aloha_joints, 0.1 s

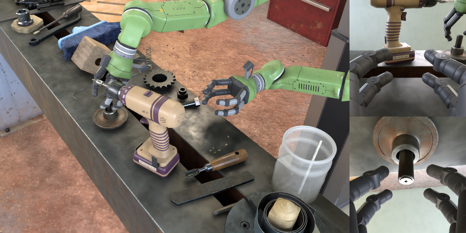R joints 1 33 33 33 155 84 66, 767 -209 969, 47 -1 -88, 2 100 -1, 48, tips 18 -31 147, 18 32 147, -18 30 147, -18 -30 146. L joints -58 -15 24 73 -74 -76 -150, 499 -48 968, 99 10 3, 10 -99 -2, 41, tips 19 29 147, 18 -29 146, -18 -29 147, -18 29 147. Torso joints 774. Camera 994 608 1627, -37 -65 -66, -87 49 0
[-1.017, -0.257, 0.424, 1.267, -1.300, -1.333, -2.615, 0.33, 0.019, 0.029, 0.147, 0.018, -0.029, 0.146, -0.018, -0.029, 0.147, -0.018, 0.029, 0.147, 0.013, 0.577, 0.569, 0.577, 2.712, 1.460, 1.153, 0.38, 0.018, -0.031, 0.147, 0.018, 0.032, 0.147, -0.018, 0.030, 0.147, -0.018, -0.030, 0.146, 0.774]

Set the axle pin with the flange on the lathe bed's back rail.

[-1.018, -0.258, 0.424, 1.268, -1.300, -1.333, -2.616, 0.33, 0.019, 0.029, 0.147, 0.018, -0.029, 0.146, -0.018, -0.028, 0.147, -0.018, 0.028, 0.146, 0.012, 0.543, 0.619, 0.603, 2.691, 1.514, 1.133, 0.43, 0.018, -0.037, 0.147, 0.018, 0.037, 0.147, -0.018, 0.037, 0.147, -0.018, -0.037, 0.146, 0.774]
